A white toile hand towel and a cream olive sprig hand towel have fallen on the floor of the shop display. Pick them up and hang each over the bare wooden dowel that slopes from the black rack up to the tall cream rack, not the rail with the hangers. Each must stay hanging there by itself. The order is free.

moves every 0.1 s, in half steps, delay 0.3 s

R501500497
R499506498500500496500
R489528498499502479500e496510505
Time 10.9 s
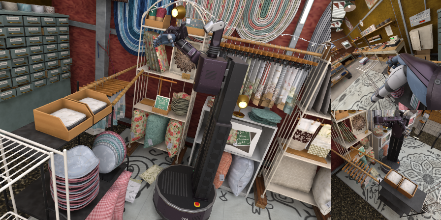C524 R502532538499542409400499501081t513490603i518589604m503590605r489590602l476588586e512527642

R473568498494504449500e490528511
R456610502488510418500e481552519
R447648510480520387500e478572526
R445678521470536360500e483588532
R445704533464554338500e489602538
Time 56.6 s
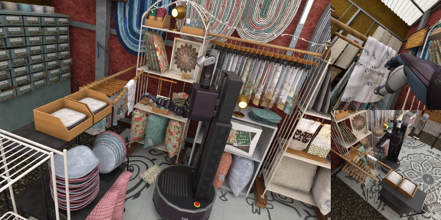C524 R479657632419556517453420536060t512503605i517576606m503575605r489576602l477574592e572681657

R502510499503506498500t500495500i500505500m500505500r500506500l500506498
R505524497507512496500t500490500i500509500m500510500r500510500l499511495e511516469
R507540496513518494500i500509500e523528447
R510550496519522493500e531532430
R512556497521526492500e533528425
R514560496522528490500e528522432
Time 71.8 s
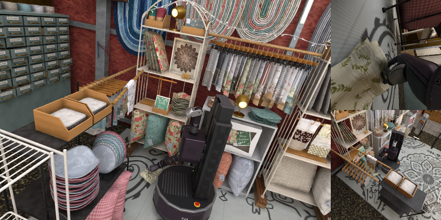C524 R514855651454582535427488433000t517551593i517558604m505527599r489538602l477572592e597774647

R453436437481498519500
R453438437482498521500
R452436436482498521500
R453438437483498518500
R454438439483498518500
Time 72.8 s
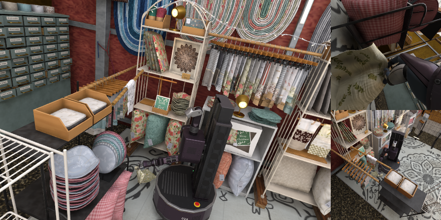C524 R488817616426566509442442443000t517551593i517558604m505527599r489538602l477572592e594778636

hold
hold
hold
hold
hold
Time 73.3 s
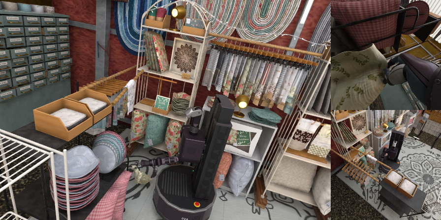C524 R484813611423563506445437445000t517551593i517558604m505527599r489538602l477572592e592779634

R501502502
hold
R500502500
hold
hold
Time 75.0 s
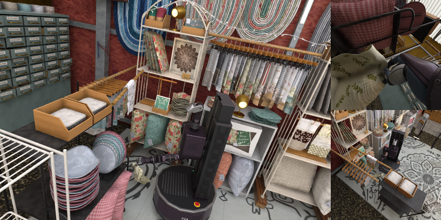C524 R485802612423563506445437445000t517551593i517558604m505527599r489538602l477572592e593768633

R500458500e500460500
R500462500e501460497
R500462500e499460498
R499458498e500458500
R499458498e500458500
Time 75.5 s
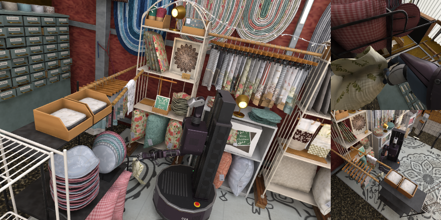C524 R485790612423563506445437445000t517551593i517558604m505527599r489538602l477572592e593757634

R500458500e500458500
R500460500e502458499
R500458500e500460500
R499458498e500460500
R501462497e500460500
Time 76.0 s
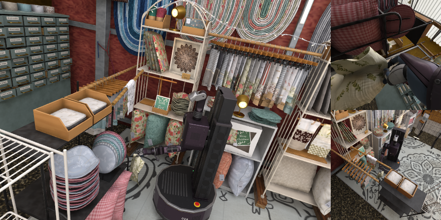C524 R485780612423563506445437445000t517551593i517558604m505527599r489538602l477572592e593748635

R500464500e501460497
R500458500e500460500
R500458500e500460500
R499462498e501460497
R499462498e499460498
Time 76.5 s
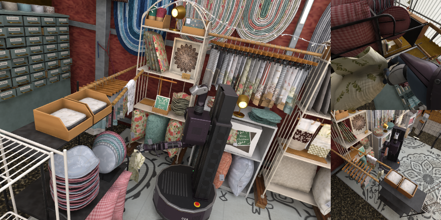C524 R485769612423563506445437445000t517551593i517558604m505527599r489538602l477572592e593737634

R500458500e501458502
R500458500e501458502
R502460499e502460499
R499460498e501460497
R499460498e499460498
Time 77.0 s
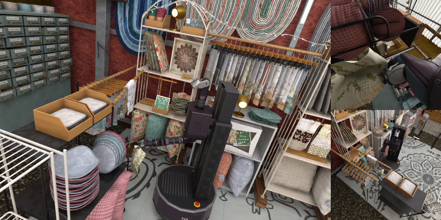C524 R485757612423563506445437445000t517551593i517558604m505527599r489538602l477572592e593724634

R499460498e500460500
R500462500e500460500
R500460500e500458500
R499458498e501458497
R501462497e501458494
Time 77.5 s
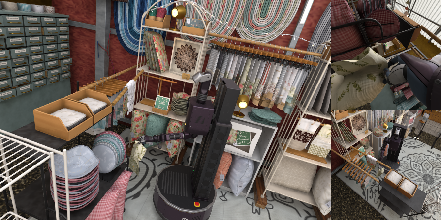C524 R485746612423563506445437445000t517551593i517558604m505527599r489538602l477572592e593713634

R499468498e500460488
R500478500e499470491
R500486500e501484497
Re501494502
R499496498
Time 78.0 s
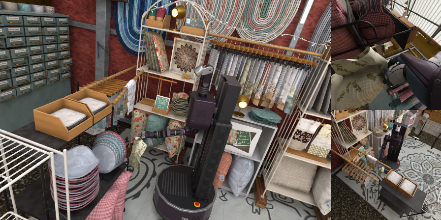C524 R485737612423563506445437445000t517551593i517558604m505527599r489538602l477572592e593702632

hold
hold
hold
hold
hold
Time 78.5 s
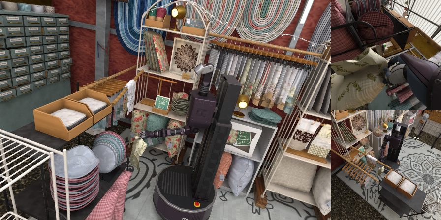C524 R484736612423563506445437445000t517551593i517558604m505527599r489538602l477572592e593701633

hold
hold
hold
hold
R497480495498500501500
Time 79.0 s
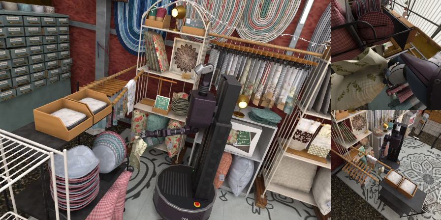C524 R484736612423563506445437445000t517551593i517558604m505527599r489538602l477572592e593701633

R494456490496498500500
R489430483493496500500
R484412479490494499500
R484400475489492498500
R484396475489492498500
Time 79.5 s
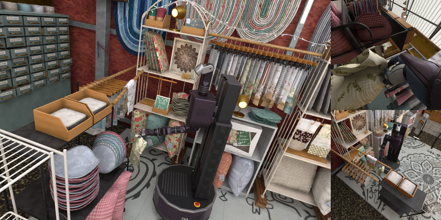C524 R484729611422563504445436446000t517551593i517558604m505527599r489538602l477572592e592701637

R484394475487492499500
R484396475487492499500
R484396475487492499500
R484396475487492499500
R484398475489492498500
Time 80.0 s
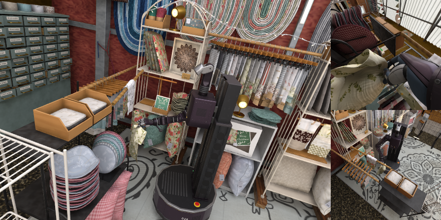C524 R479699603424564491448430451000t517551593i517558604m505527599r489538602l477572592e573689664

R484394475489492498500
R483394477487492499500
R483394477488494500500
R483394477488496500500
R483394480490496499500
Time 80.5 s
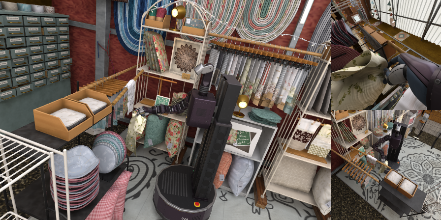C524 R474671597426564478449426455000t517550593i517558604m505527599r489538602l477572592e554680670

R483394485490498499500
R483392487490500499500
R481394488490500499500
R482394490493500500500
R482392495493502500500e439426482
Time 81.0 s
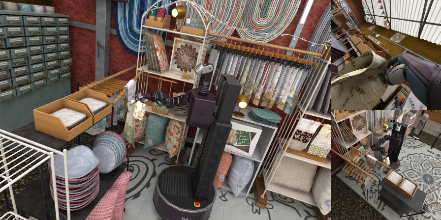C524 R469642592427562470450423462000t517550593i517558604m505527599r489538602l477572592e534668668

R482394497493504500500
R480392498494506499500
R480394498494508499500
R481394500496508500500e469408492
R482394502496508500500e481392500
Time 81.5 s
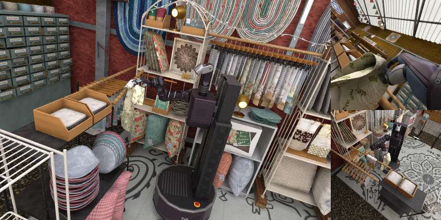C524 R464616591427561468448421468000t517550593i517558604m505527599r489538602l477572592e520653664

R483392506496508500500
R482392505494508499500
R479396501494508499500e509386499
R481394503496508500500e519384504
R479390508494510502500e509412480
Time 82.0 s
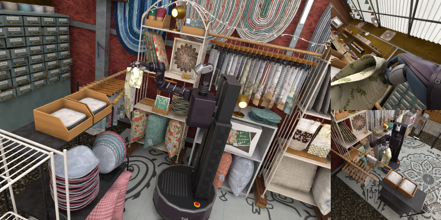C524 R458584593426560471445420476000t517550593i517558604m505527599r489538602l477572592e510624658

R472396504494510502500e499430458
R463400505494514502500
R455404507493516504500
R447410510492518505500
R438418511492520505500
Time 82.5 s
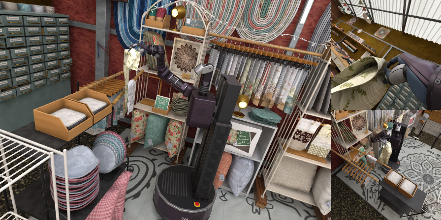C524 R450556595423559475442420486000t517550593i517558604m505527599r489538602l477572592e512599651

R435430510492520505500
R439444508493520507500
R452462507494516506500
R467476504496512505500
R485488502
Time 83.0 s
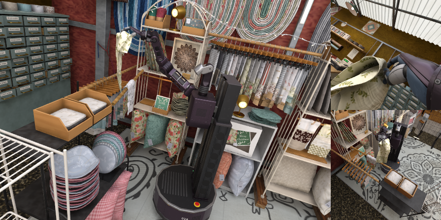C524 R433535599418555484444417501000t517550593i517558604m505527599r489538602l477572592e514583631

R497494499
hold
hold
hold
hold
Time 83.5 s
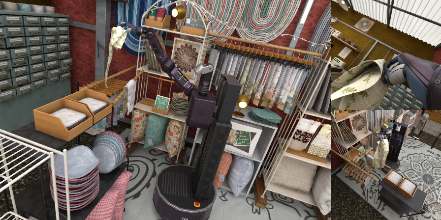C524 R429532600416553487446416506000t517550593i517558604m505527599r489538602l477572592e516579625

R502498496
R504498495
hold
hold
hold
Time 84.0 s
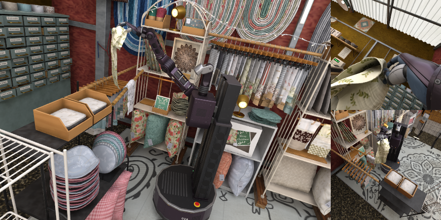C524 R429532600416553487446416506000t517550593i518558604m505527599r489538602l477572592e516580624

hold
hold
hold
hold
hold
